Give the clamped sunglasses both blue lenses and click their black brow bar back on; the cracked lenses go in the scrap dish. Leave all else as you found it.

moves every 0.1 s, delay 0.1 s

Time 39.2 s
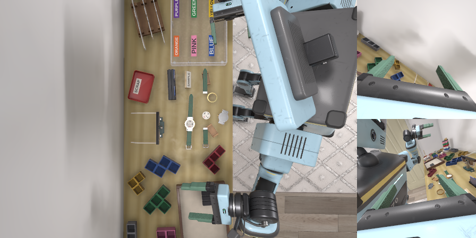C587 R540685321511507401403524491110e574743398 L500656188404528493481460590110e564705150

hold
R500498500 L500498500
R501493500e502490505 L501493500e499494500
R501486500e504481507 L501486500e498488501
R501480500500500501500e504475506 L501480500500500501500e499482501
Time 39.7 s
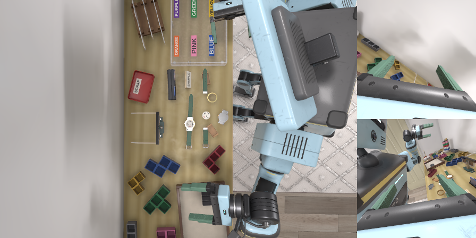C587 R540682321511507401403524491110e574742399 L500654188404528493482460590110e564703150

R500476500e501472506 L501475500e500477500
R500472500e499470506 L501472500e500472499
R500474500e500472504 L501475500e500474499
R500478500e503475502 L500478500e501479500
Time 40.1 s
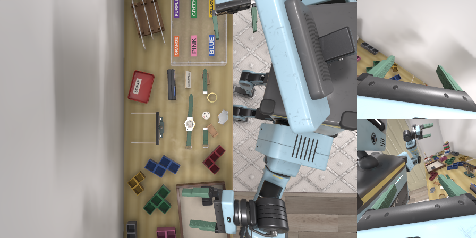C587 R541671321512507401403523490110e574730402 L500642188404527493482460590110e563693150

R500480500500500500500e505476501 L500479500e502480500
R501477500500500501500e504473502 L501477500500500501500e502478500
R501478500e505474502 L501479500e503480500
R500478500e505474501 L501478500e503478500
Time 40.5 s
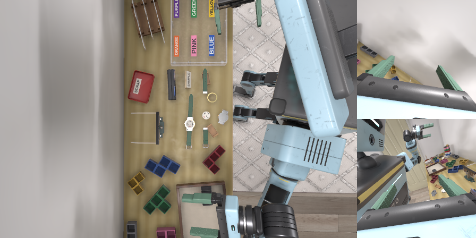C587 R541661321511507401403522490110e576719403 L501633188404527493482460590110e564683150

R500479500e506474500 L500478500e504478500
R500479500e507474500 L500478500e504478500
R500480500e508474500 L500480500e505479499
R500480500e509473500 L500480500e506479499
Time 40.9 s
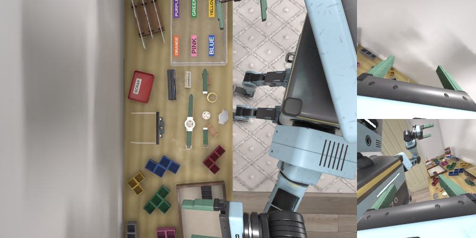C587 R541652321512507401403523490110e578707403 L501623188404527493482460590110e565674150

R500483500e511474499 L499483500e507480499
R499488500500500499500e513476498 L498488500500500499500e508483500
R498494501e512483499 L497495501e506489500
R498500501500500499500 L497501501500500499500
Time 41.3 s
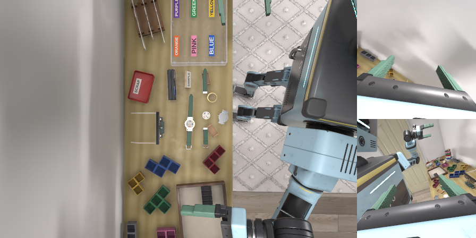C587 R541645321512507401403523490110e583696403 L500616188404527493482460590110e568665150

L498503501500500499500
hold
hold
R500499500500500500500
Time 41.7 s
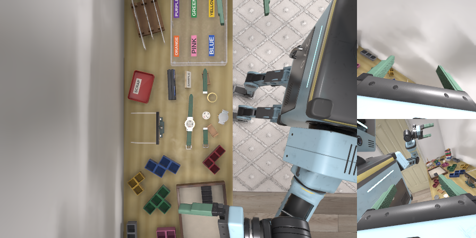C587 R540646321512507401403524490110e584695403 L499618188404528493481460590110e569664150

R499501501501501500460 L500499500500500500489
R495507505504503501460 L500499500
R490514511508505501460 L500499500500500500479
R486521516513507502460 L501499500
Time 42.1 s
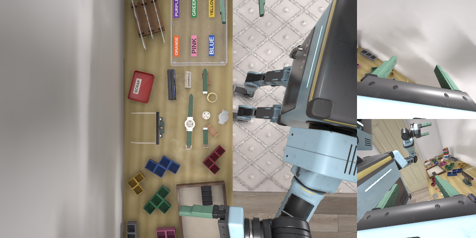C587 R539648323509511401403524494086e585694403 L499617188404528493481460590092e569664150

R484525519515508503472 L501499500500500500490
R482527520516508503500
R482527520516509502500 L500500500500500500489
R482526521516509503500
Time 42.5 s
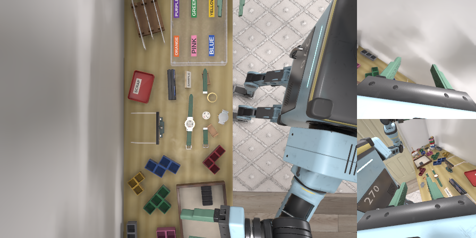C587 R531659331497532405402520510051e588690409 L500617188404529493481460590071e569664149

R482527521516509503500 L500499500500500500489
R482527521516509503500
R482526522516509503500 L500499500500500500489
R482526522515508502500
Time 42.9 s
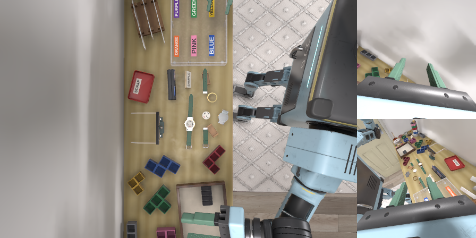C587 R523671340482553417404511527051e591685414 L500617188404529493481460590049e569664149

R483524521514508502500
R486519517512507502500
R491513511509505502500
R496507505
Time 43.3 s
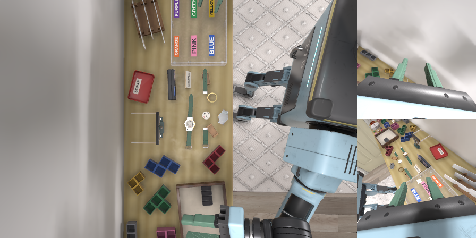C587 R517680347473565429407503538051e592682416 L500617189404529493481460590045e569664149

R499502501
hold
R500499500
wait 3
L499499500501500501500
L496497501502500503500
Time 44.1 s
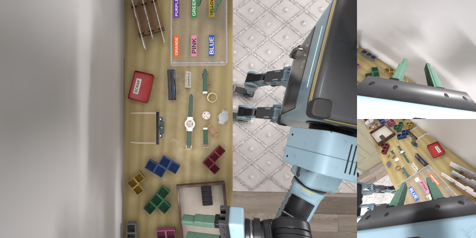C587 R516681349471568432408500539051e592682417 L500617188404529493481460590045e569664149

L493494501503500505500
L491491502503500506500
L489489503504501508500e496504503
L487487504505501510500e494506504
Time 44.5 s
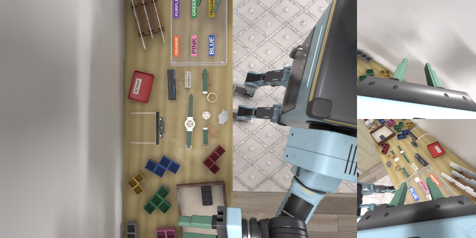C587 R516681349471568432408500539051e592682417 L497615189403523494484456588045e569664150

L486484505506501511500e494506503
L485482506506502512500e493506504
L485479507506502514500
L484479508506503516500
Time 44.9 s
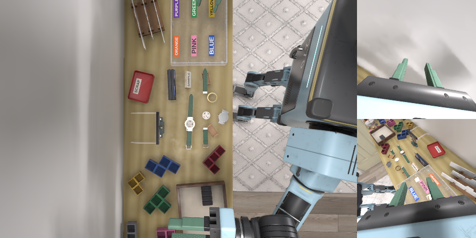C587 R516681349471568432408500539051e592682417 L491608191400508497494447585045e566666151

L485477510506504517500
L487476512506505518500
L488475515505506518500
L490476519504507519500
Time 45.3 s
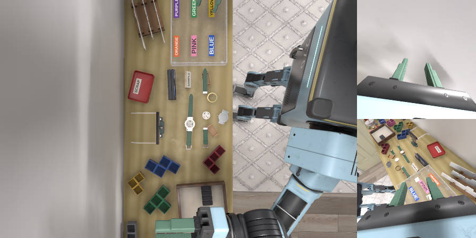C587 R516681349471568432408500539051e592682417 L485600194401487501509441580045e564668153

L493477523503509520500
L496478528501511520500e487510510
L499480532499512519500e488507509
L503484538497513519500e488506509
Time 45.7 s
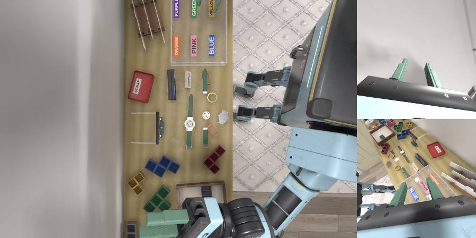C587 R516681349471568432408500539051e592682417 L481588205411456513539444573045e559671156

L506488543495515519500e488506510
L509494548493517518500e488506510
L513499552491518517500e487504510
L516507557488519516500e487504510
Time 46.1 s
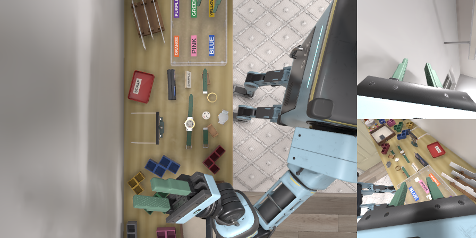C587 R516681349471568432408500539051e592682417 L484583223432436535567464565045e553674160

L519514560486520514500e487502510
L522522561483521513500
L524531561481521511500
L525538559479521509500e487500511
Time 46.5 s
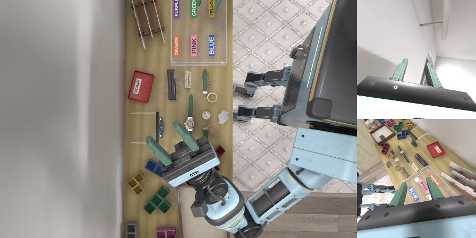C587 R516681349471568432408500539051e592682417 L491589248460435564588492547045e547675165

L526545556477521507500e487500511
L525552552475520505500e488499511
L524556546474518504500e488497510
L522559539472516503500e488496510
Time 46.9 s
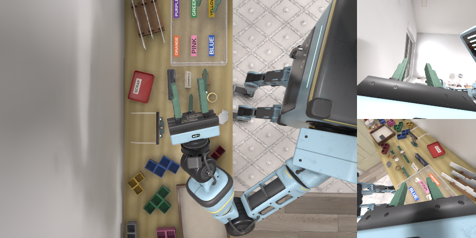C587 R516681349471568432408500539051e592682417 L501608272490458590598512517045e542675170

L519564532471513502500e489497509
L516563525471511501500e490496509
L512564519472509500500e490496509
L509560512472507500500e491495509
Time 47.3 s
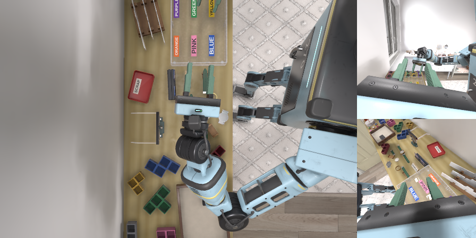C587 R516681349471568432408500539051e592682417 L509631286508493599598517493045e537674174

L506558506473505500500e491495508
L503551502475504500500e492494508
L501548498476502500500e492496507
L499540495479501501500e493495506
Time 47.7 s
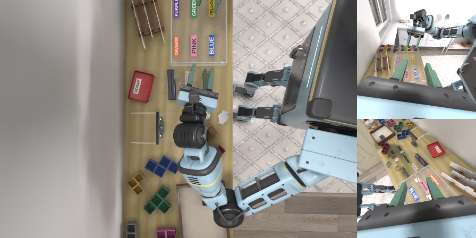C587 R516681349471568432408500539051e592682417 L512657290517532593597510478045e534673178

L499538493481500501500e494497506
L498529493483499501500e495497505
L498524493486499501500
L497519494489499501500
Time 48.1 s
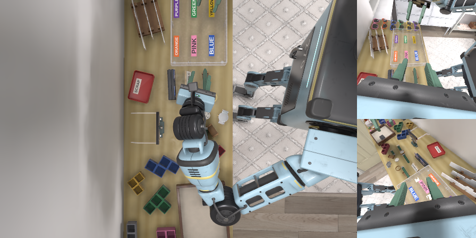C587 R516681349471568432408500539051e592682417 L511676288518561577597503476045e531671180

L498514495492499500500
L499509496495500500500
hold
L499501500499500500500
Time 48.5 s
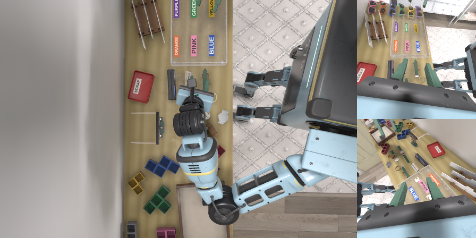C587 R516681349471568432408500539051e592682417 L511682285517570569597500477045e530670181

L500500500
hold
hold
B500502502
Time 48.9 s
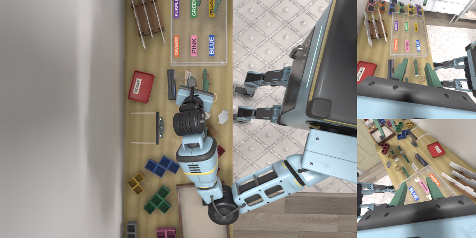C587 R516681349471568432408500539051e592682417 L511682285517571569597500477045e530670181

B501507507
B503513514
R499500498501500500500 B504520521
B505527527
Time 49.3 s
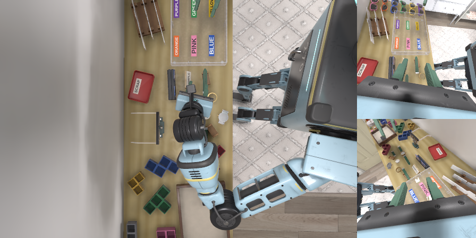C587 R513681343473568432407500537051e588682414 L509682279515571569598500479045e531670177

B505531532
B506533534
B506534535
B506534534
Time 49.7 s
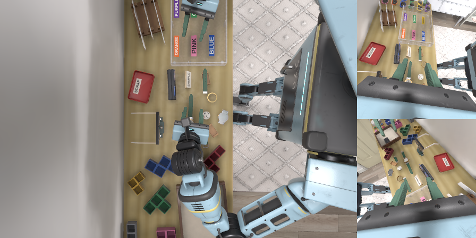C587 R503681319480568430404500528051e572682399 L505682256508571570599500489045e536670158

B505531532
B505527528
B504521523
B503515516
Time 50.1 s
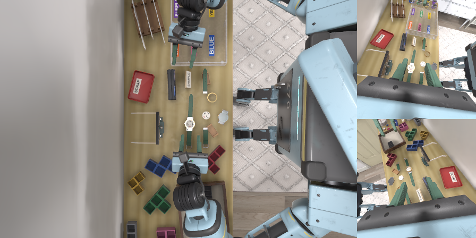C587 R495681296486568428402500519051e556682381 L503682233502571571600500498045e544670138

B501508509
hold
hold
hold
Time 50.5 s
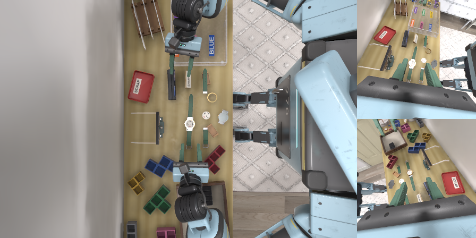C587 R493681290488568428401500516051e551682375 L503682227500571571600500500045e547670131

L499500500
hold
hold
hold
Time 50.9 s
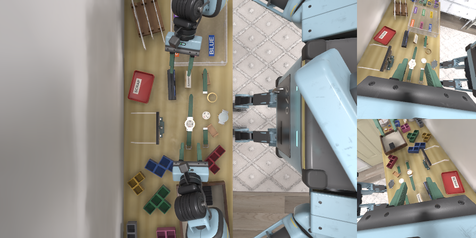C587 R493681291488568428401500517051e552682375 L503682228500571571600500500045e547670132

hold
L492505501
L483511502
L471519503
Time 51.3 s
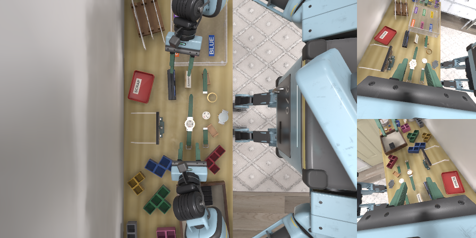C587 R494681291488568428401500517051e551682375 L502683228500571571600500500045e546670132

L462525504
L456528506
L455529506
L456528505
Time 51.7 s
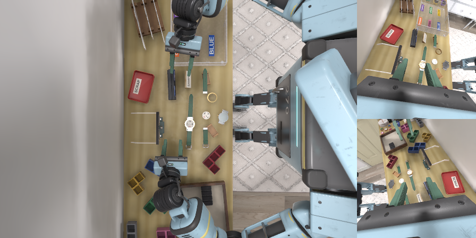C587 R494681291488568428401500517051e551682375 L485694230501571571600499500045e541675140

L459526504
L468520504
L479514503
L490506501
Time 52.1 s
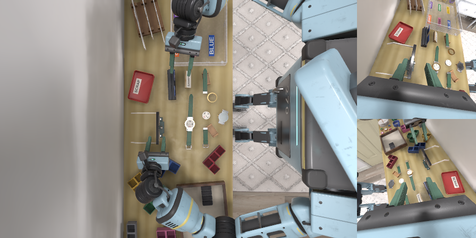C587 R493681291488568428401500517051e551682375 L469704232501571571600499500045e534677152

hold
hold
L500500500
hold
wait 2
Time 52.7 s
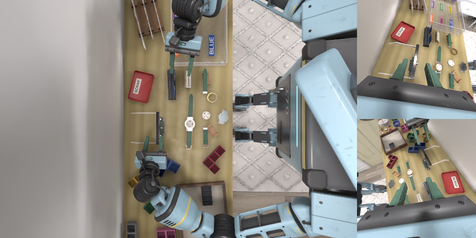C587 R493681291488568428401500517051e551682375 L468705232500571571600500500045e533677153

L500506505
L500512511
L500520517
L500525520500499500489
L501526517
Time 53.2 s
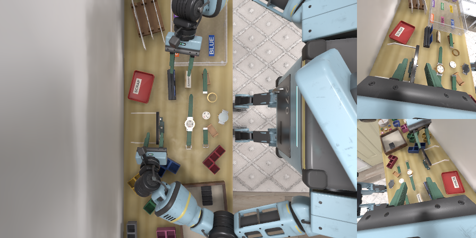C587 R494681291488568428401500517051e551682375 L468708235500571571600500500045e532679156

L500522511
L500519507
L500515504
L500509502
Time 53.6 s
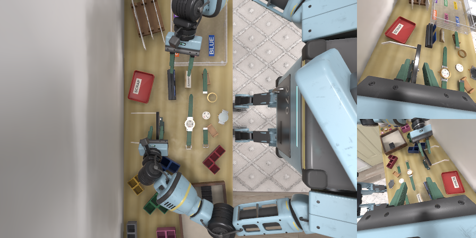C587 R494681291488568428401500517051e551682375 L468719241500571571600499501034e532684161

hold
hold
L500500500500500501466
hold
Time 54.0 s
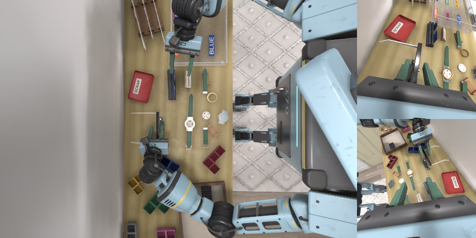C587 R494681291488568428401500517051e551682375 L468722242500571571600500501034e532685162

hold
hold
hold
hold
L500492500
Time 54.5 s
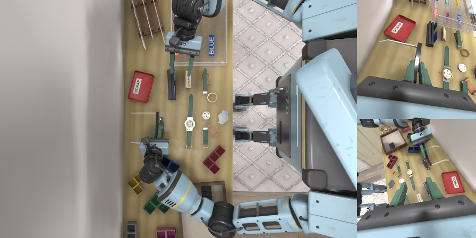C587 R494681291488568428401500517051e551682375 L468722242499571571600500501011e533685161

L500485500
L500476500
L501474497
L502482491
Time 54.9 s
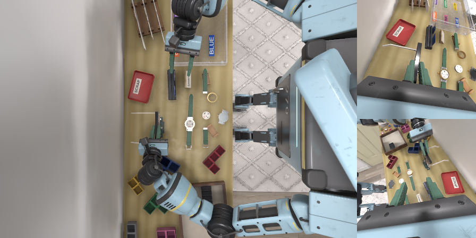C587 R494681291488568428401500517051e551682375 L468716242499571571600501501011e532683160

R499501499 L501485483500499499500
R496504494500499500500 L502490470500497499500
R492508487 L503494459500495500500
R487515478501498500500 L504497452500495500500
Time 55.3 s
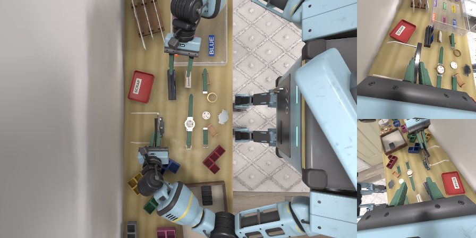C587 R493682290488568428401500516051e551682374 L468710235498571571600500503011e534680154

R483520471502497500500 L504497452500495500500
R479523466502496500500 L503497451500495500500
R478525464502496500500 L504497452500495499500
R478525463502496500500 L504496454500495499500
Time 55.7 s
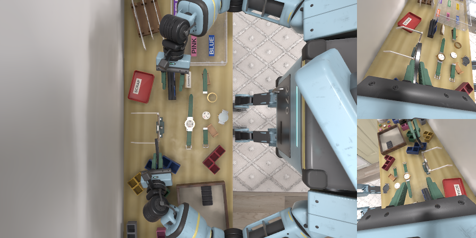C587 R485691276492570429401500511051e543686364 L471709211491571570599500512011e543679140

R478525464501496500500 L503497459500495500500
R478524464501496500500 L502498469500496500500
R478525464502496500500 L501499480
R479523466502497500500 L500500491500499500500
